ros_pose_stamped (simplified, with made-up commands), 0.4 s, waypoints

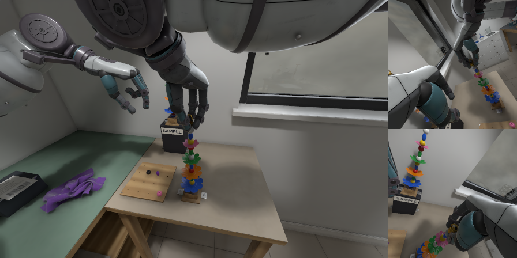R 563 79 1113, 4 -2 -100, 88 -48 4, 6, tips 20 46 152, 35 76 155, 8 68 153. L 636 269 1122, 10 -27 -96, -33 90 -29, 13, tips 21 -34 153, 23 -82 155, 8 -54 93. Base. Head 10 30. Camera 263 17 1270, 85 15 -50, 17 -99 0
right_pose: {position: {x: 0.5633, y: 0.0794, z: 1.1125}, orientation: {x: 0.859, y: 0.511, z: 0.012, w: 0.018}}
right_gripper: {position: 0.0055}
right_thumb: {thumb_x: 0.0203, thumb_y: 0.0459, thumb_z: 0.1525}
right_index: {index_x: 0.0354, index_y: 0.0758, index_z: 0.1548}
right_middle: {middle_x: 0.0085, middle_y: 0.0679, middle_z: 0.1527}
left_pose: {position: {x: 0.6357, y: 0.2685, z: 1.1219}, orientation: {x: -0.172, y: 0.974, z: -0.142, w: 0.028}}
left_gripper: {position: 0.0134}
left_thumb: {thumb_x: 0.0211, thumb_y: -0.0340, thumb_z: 0.1533}
left_index: {index_x: 0.0233, index_y: -0.0815, index_z: 0.1548}
left_middle: {middle_x: 0.0083, middle_y: -0.0541, middle_z: 0.0928}
base: {forward: 0.0000, left: 0.0000, turn_left: 0.000}
head: {pan: 0.171, tilt: 0.522}

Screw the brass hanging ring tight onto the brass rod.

right_pose: {position: {x: 0.5629, y: 0.0760, z: 1.1134}, orientation: {x: 0.578, y: 0.816, z: 0.022, w: 0.011}}
right_gripper: {position: 0.0145}
right_thumb: {thumb_x: 0.0202, thumb_y: 0.0413, thumb_z: 0.1517}
right_index: {index_x: 0.0346, index_y: 0.0798, index_z: 0.1538}
right_middle: {middle_x: 0.0084, middle_y: 0.0743, middle_z: 0.1526}
left_pose: {position: {x: 0.6356, y: 0.2677, z: 1.1218}, orientation: {x: -0.172, y: 0.974, z: -0.141, w: 0.028}}
left_gripper: {position: 0.0135}
left_thumb: {thumb_x: 0.0212, thumb_y: -0.0335, thumb_z: 0.1533}
left_index: {index_x: 0.0232, index_y: -0.0813, index_z: 0.1548}
left_middle: {middle_x: 0.0083, middle_y: -0.0542, middle_z: 0.0930}
base: {forward: 0.0000, left: -0.0001, turn_left: 0.000}
